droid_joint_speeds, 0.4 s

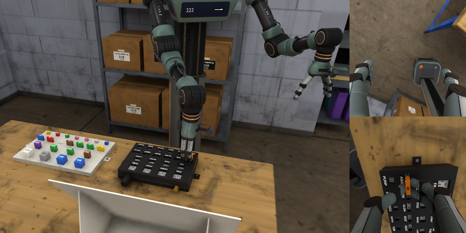R joints 39 -4 43 -5 -82 32, 604 -207 61, -1 -3 -100, 87 -49 1, 4, tips 0 -10 145, 12 11 146, -12 11 146. L joints 22 20 93 21 -115 91, 511 353 204, 0 0 -100, 0 -100 0, 126, tips 0 75 145, 12 -74 147, -12 -74 147. Torso joints 916. Base. Camera 1396 -466 678, -85 22 -48, 24 97 1

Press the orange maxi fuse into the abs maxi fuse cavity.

[0.03, 0.00, -0.13, 0.00, 0.10, 0.01, 1.00, 0.000, 0.000, 0.000, 0.000, 0.000, 0.000, 0.000, 0.000, 0.000, 0.00, 0.00, 0.00, 0.00, 0.00, 0.00, 0.00, 0.000, 0.000, 0.000, 0.000, 0.000, 0.000, 0.000, 0.000, 0.000, 0.000, 0.000, 0.000, 0.000]
